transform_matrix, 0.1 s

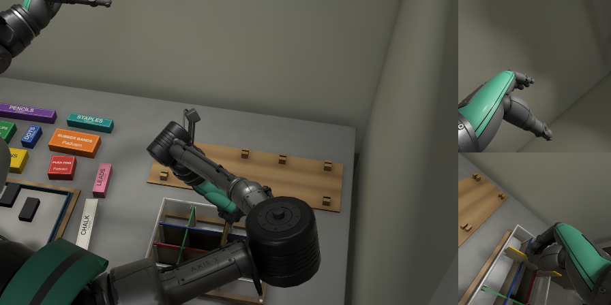R 443 -236 131, -3 -1 -100, 29 -96 0, 0, tips 15 43 124, 24 51 125, 6 50 125, -10 41 62, -21 40 56. L 502 33 555, 58 -81 12, -78 -59 -23, 96, tips 15 12 123, 21 -106 124, 4 -106 125, -13 -107 122, -28 -104 102. Camera -200 -545 1158, 58 28 -76, 45 -89 2
right matrix: 0.956 0.292 -0.026 0.443 0.292 -0.956 -0.009 -0.236 -0.028 0.001 -1.000 0.131; gripper: 0.000; thumb: 0.015 0.043 0.124; index: 0.024 0.051 0.125; middle: 0.006 0.050 0.125; ring: -0.010 0.041 0.062; little: -0.021 0.040 0.056
left matrix: -0.255 -0.776 0.577 0.502 -0.041 -0.587 -0.809 0.033 0.966 -0.230 0.118 0.555; gripper: 0.096; thumb: 0.015 0.012 0.123; index: 0.021 -0.106 0.124; middle: 0.004 -0.106 0.125; ring: -0.013 -0.107 0.122; little: -0.028 -0.104 0.102

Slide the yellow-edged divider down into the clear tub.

right matrix: 0.956 0.291 -0.027 0.421 0.291 -0.957 -0.009 -0.243 -0.029 0.001 -1.000 0.125; thumb: 0.016 0.051 0.122; index: 0.023 0.047 0.124; middle: 0.006 0.046 0.123; ring: -0.010 0.041 0.061
left matrix: -0.255 -0.776 0.577 0.501 -0.041 -0.587 -0.808 0.032 0.966 -0.230 0.117 0.555
